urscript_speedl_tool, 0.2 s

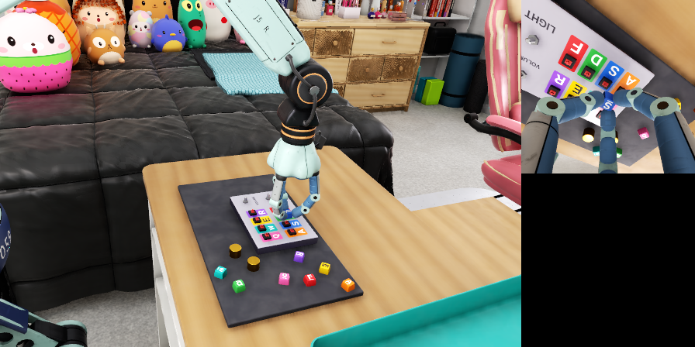R 82 447 662, -1 100 -1, 41 0 -91, 13, tips 0 -14 145, 13 8 145, -13 8 145. Base. Camera 517, 3 49 87, 100 -7 0

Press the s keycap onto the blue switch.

speedl(in_tool([0.022, -0.019, 0.045, -0.02, -0.05, 0.26]), a=5)
rq_move(255)
set_thumb([0.000, 0.000, 0.000])
set_index([0.000, 0.000, 0.000])
set_middle([0.000, 0.000, 0.000])
set_base([0.000, 0.000, 0.00])
